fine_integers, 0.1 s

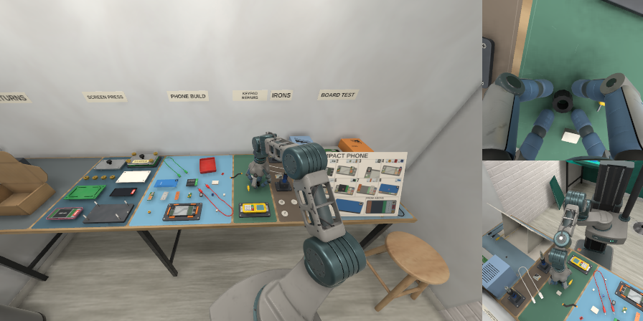R 575 -161 840, 0 0 -100, 71 71 0, 41, tips 0 -30 157, 30 0 157, 0 30 158, -30 0 157. Camera 21 134 1498, 73 -26 -63, -33 -94 0
57515,-16056,83982,11970,29009,20,4124,0,-3012,15745,2971,0,15749,0,3012,15763,-3005,0,15731

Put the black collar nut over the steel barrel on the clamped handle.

57523,-16038,83994,11969,29007,20,3149,0,-2562,15695,2571,0,15698,0,2562,15713,-2605,0,15681
